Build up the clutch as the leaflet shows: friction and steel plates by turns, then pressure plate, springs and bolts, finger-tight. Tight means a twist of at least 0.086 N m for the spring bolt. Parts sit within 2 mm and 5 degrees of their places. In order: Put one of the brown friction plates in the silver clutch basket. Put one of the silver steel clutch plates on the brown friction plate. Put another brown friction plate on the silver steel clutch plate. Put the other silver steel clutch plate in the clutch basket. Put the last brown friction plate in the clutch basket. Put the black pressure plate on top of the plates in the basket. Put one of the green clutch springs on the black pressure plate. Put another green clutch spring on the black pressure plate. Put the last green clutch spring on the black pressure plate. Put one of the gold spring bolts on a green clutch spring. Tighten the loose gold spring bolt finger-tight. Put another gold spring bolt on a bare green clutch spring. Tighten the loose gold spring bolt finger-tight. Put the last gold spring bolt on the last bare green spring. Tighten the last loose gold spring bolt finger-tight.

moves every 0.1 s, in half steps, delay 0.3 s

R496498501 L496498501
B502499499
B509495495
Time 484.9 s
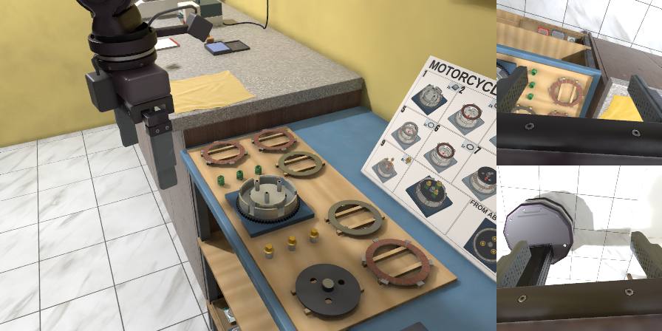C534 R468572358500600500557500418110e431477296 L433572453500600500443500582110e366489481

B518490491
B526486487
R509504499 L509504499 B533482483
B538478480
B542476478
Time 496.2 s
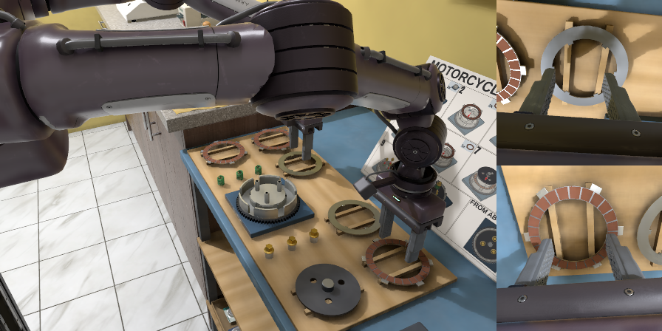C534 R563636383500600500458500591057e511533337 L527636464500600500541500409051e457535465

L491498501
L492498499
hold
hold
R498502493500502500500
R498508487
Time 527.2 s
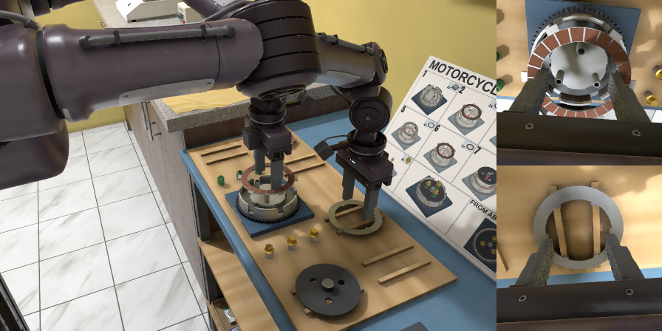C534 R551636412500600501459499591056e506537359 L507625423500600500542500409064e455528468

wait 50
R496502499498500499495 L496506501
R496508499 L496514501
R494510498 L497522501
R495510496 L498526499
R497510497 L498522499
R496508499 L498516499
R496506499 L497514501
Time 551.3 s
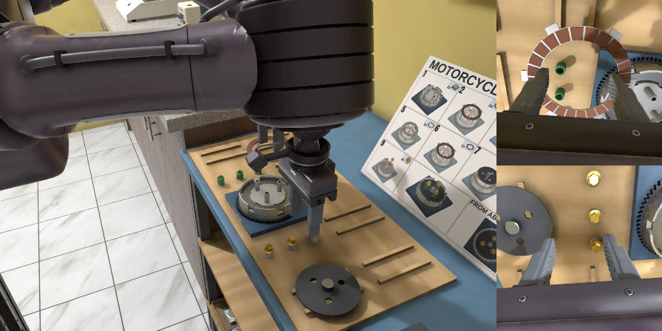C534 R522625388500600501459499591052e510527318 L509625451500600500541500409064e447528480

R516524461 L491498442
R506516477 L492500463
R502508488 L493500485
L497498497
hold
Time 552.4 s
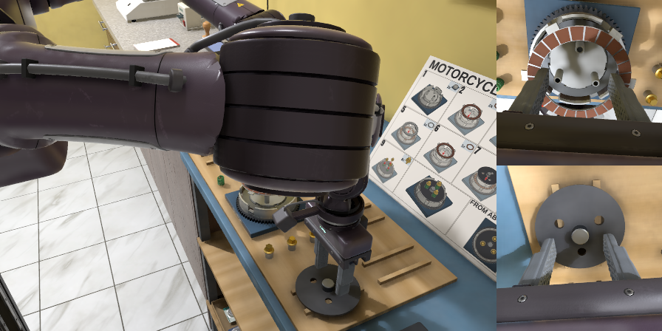C534 R531636366500600500459500591052e507529306 L507625422500600500541500409064e455529468

hold
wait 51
R497508501500500500483 L497506503
R500516500 L497516503
R500518500 L497524503
R497516501 L497526501
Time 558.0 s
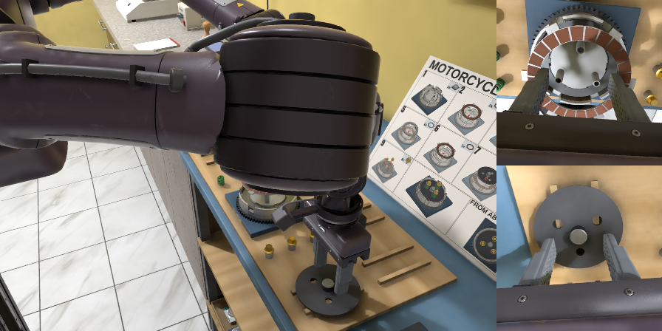C534 R531636366500600500459500591052e507529306 L506625422500600500541500409064e455529469

R496512501 L498522499
R498506499 L496516499
R498502499 L496514501
L497510503
L497506503
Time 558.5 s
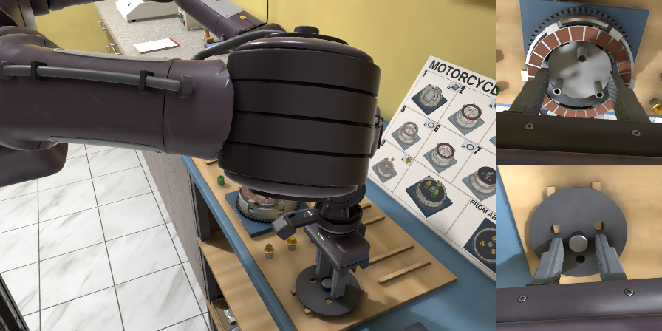C534 R531640366499600500459500591035e507531307 L507631423500600500541500409064e456532468

L497504501
hold
hold
hold
hold
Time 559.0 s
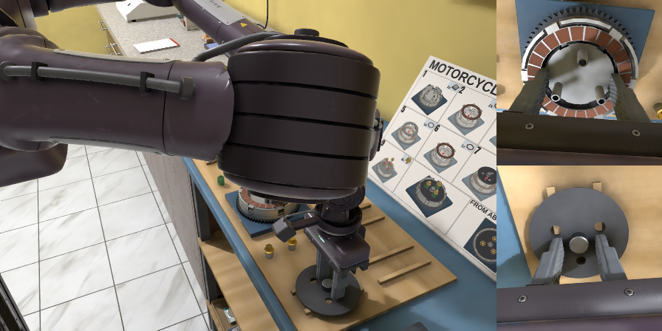C534 R531641366500600500459500591035e507532307 L506634423500600500541500409064e456534467

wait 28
R497498501501500498466 L497498501500500500492
hold
hold
hold
hold
hold
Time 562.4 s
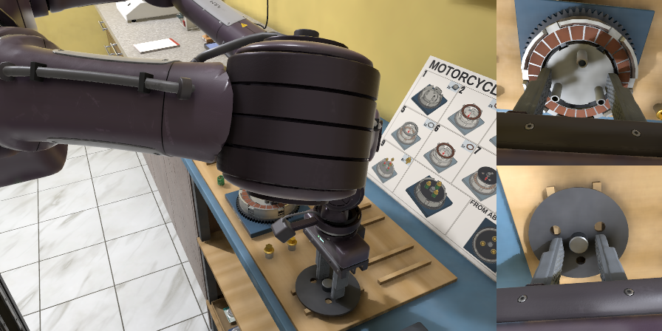C534 R531641366500600501459499591035e507532307 L506634423500600500541500409059e456534467

R497488501 L497494501
R497466501498500499500 L496484501
R496444505 L495472502
R491430514 L493462508
R485434531 L488460521
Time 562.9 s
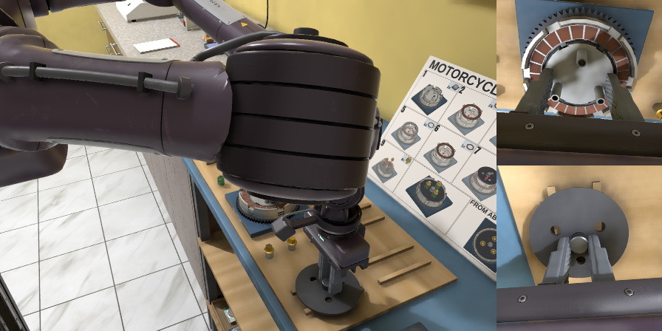C534 R531639366500600500459500591019e507531307 L507633423500600500541500409056e456534467

R474454554 L475464546
R466474577e518490564 L467474569
R460490594e519496583 L462484582
R457498601e516500593 L461490586
R455498601 L458492587
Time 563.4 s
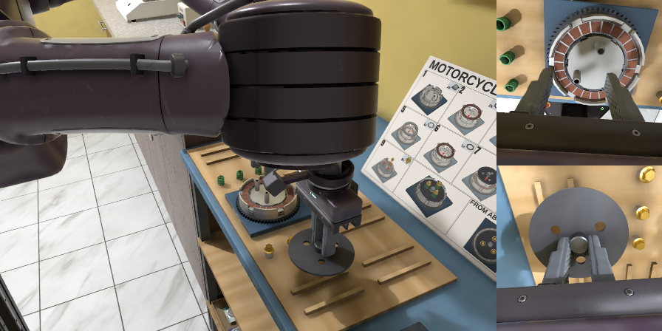C534 R527625375501600500459500591019e507525309 L503624429500600500541500409056e452529473

R458496600 L458490587
R456498599 L456490586e440486549
R457498595 L458490587
R463498586 L459490585
R469498569 L461492579
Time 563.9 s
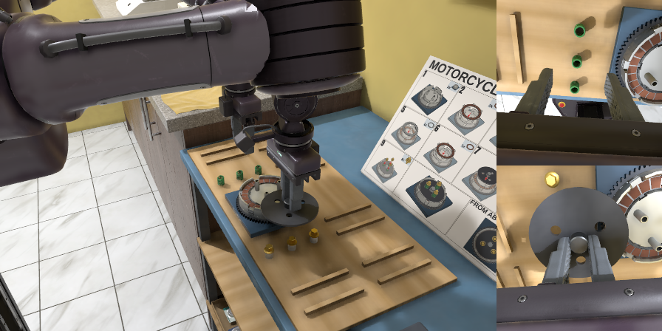C534 R516624403500600500459501591019e511525333 L492622454500600500541500409056e437526490

R479498548 L467492569
R489498526 L475492553
R495498507 L483494534
L489496519
R499498496
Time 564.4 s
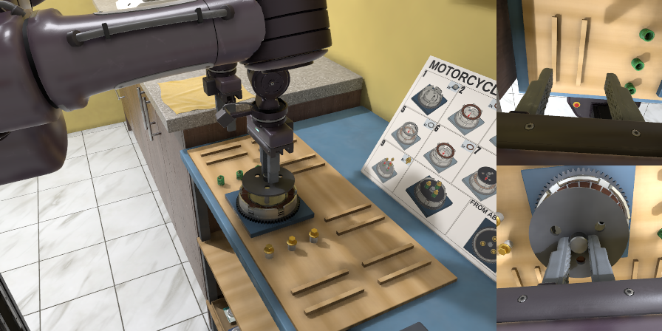C534 R508624423500600499459501591019e508528353 L482620476500600500541500409056e419523501

hold
L499498497
hold
hold
hold
R500498494 L499498496
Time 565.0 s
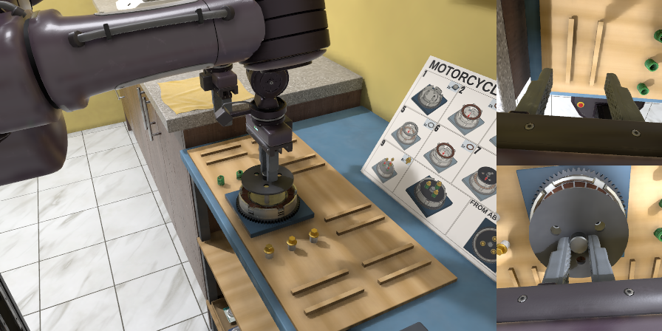C534 R507624423500600500459500591019e507528354 L480619480500600500541500409056e415523503

L500498494
hold
L499498497
R499498497
hold
R499502497
R499508497
R499510497
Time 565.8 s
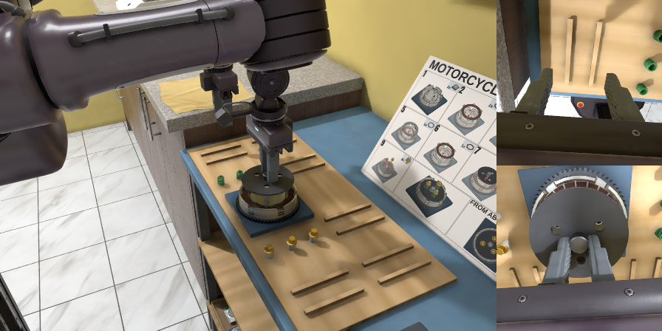C534 R508624423500600500459500591019e507528354 L481619479500600500541500409056e416523502

R499506497
R499504497
R499504497
R499504497
R499504497
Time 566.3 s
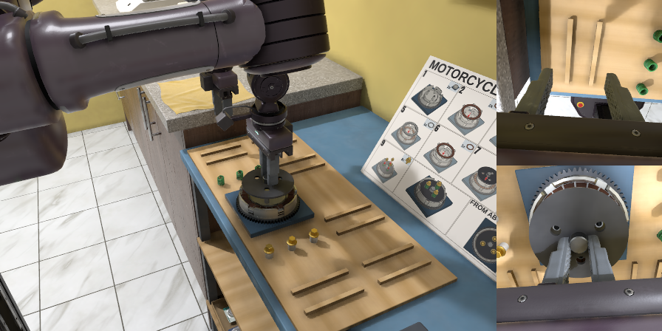C534 R508626423500600500459500591019e507529354 L481619479500600500541500409056e416523503

R497512497
R497520497
R499520497
R499514497
R499510497
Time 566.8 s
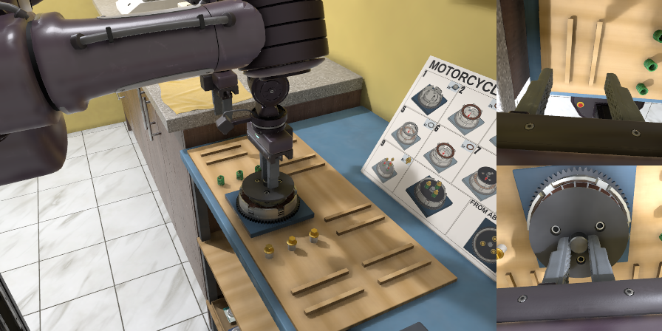C534 R508629423500600500459500591019e507531355 L481619479500600500541500409056e416523503

R499506497
hold
hold
R499498497500500500510 L499498497500500500474
hold
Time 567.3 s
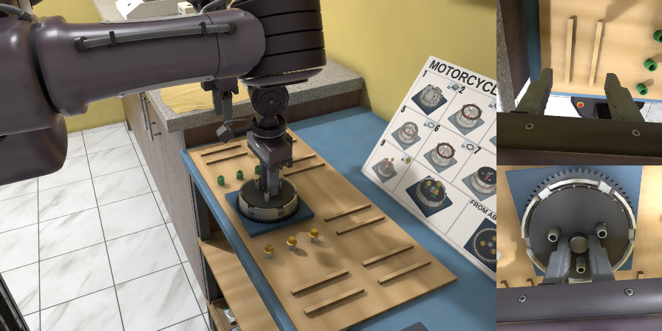C534 R508633423500600500459500591019e507533355 L481619479500600500541500409056e416523503

hold
hold
hold
hold
hold
hold
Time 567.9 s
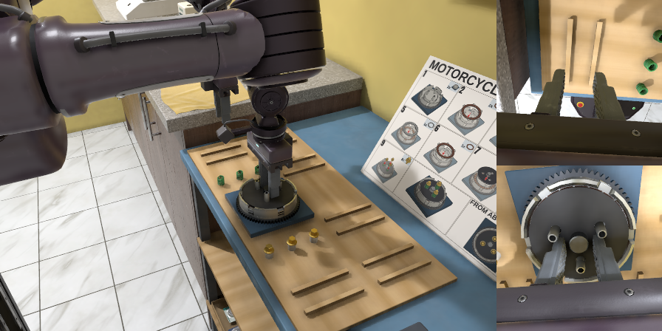C534 R507633423500600500459500591029e507533355 L481619479500600500541500409030e416523503

hold
L498498493
R499488497 L497502478
R499476496 L497506456
R502466488 L497512431e533498486
R507464479500494500500 L496518411e543504481
R524468456502472501500 L497526403e554516475
R540476431499446502500 L496536405
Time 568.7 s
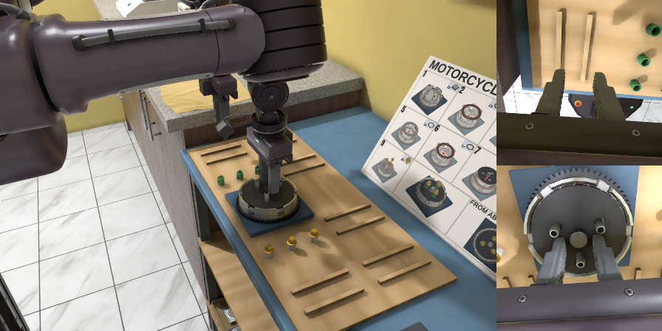C534 R508631423500600500459500591029e507532355 L480620475500600500541500409030e417524502

R551482412500424500500e508462435 L496544422
R557488401500412500500e504456423 L496550441
R558488398500408500500 L497542461
R558488398500406500500 L495528477
R557488401500406500500 L497512490
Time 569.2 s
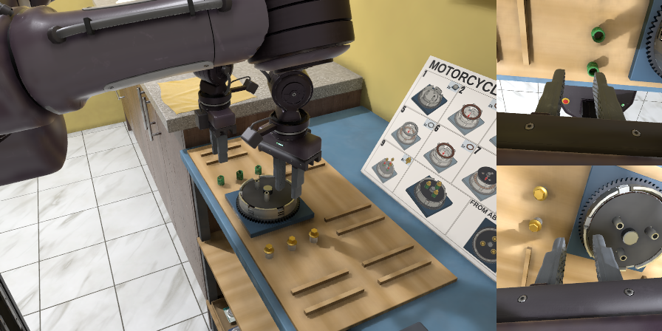C534 R518623406500600500422500563029e510523341 L480630450500600500541500409030e430528495

R553490404498406499500
R549490416498406499500e492502444 L498498499
R540490429498408499500e496528446
R530494447498422499500e496522463
R518496466500438500500e497502486
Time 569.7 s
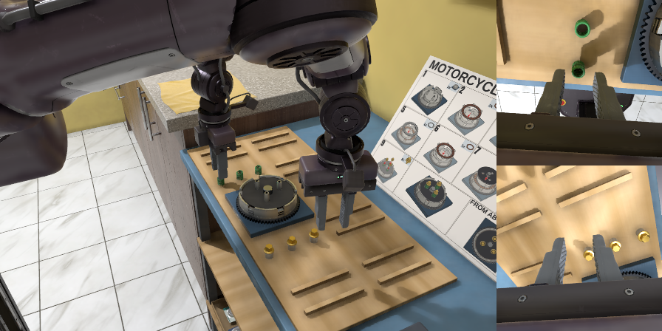C534 R534620379500600500402500478029e508514320 L480636445500600500541500409030e435532493

R507496486500464500500
hold
hold
hold
hold
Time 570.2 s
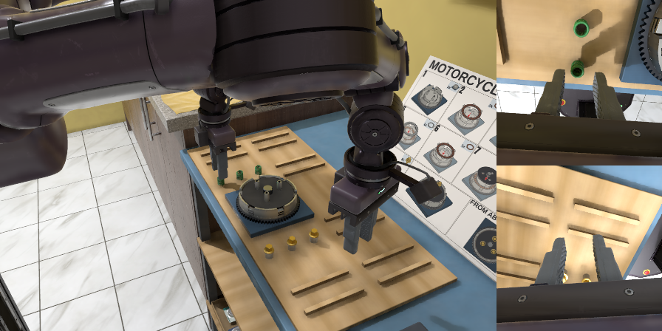C534 R541619369500600501429500430029e506517310 L480636445500600500541500409030e435532493

hold
L497500501
R495498502 L497500503
hold
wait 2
L498508499
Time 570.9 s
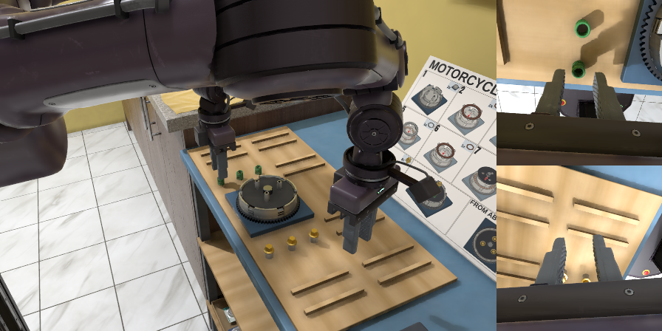C534 R540619369500600500428500430029e506517311 L480636445500600500541500409030e434532493

L499516502
L497516501
L498514499
L498510499
L498506499
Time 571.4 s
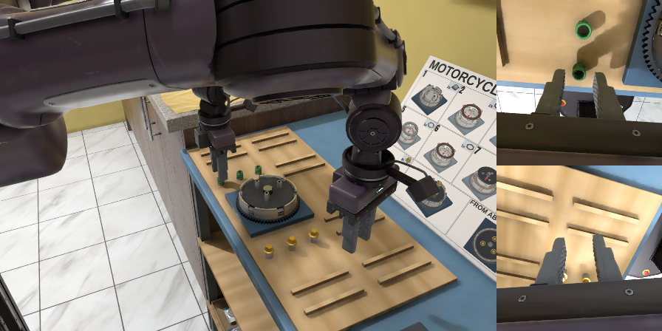C534 R540619369500600500428500430029e506517311 L480638446500600500541500409030e435534493

hold
hold
hold
L497500501500500500481
hold
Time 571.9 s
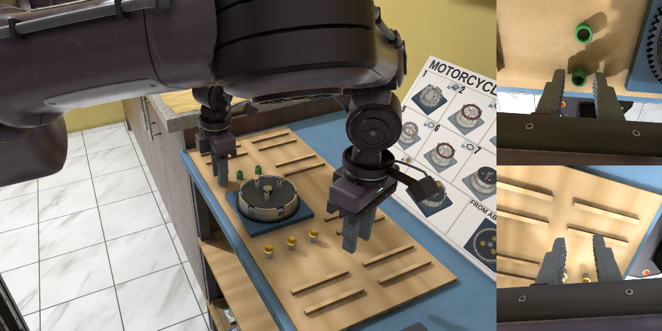C534 R540619369500600500428500430029e506517311 L480641446500600500541500409030e435535492

hold
hold
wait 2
L498486499
L498466499
L498444499
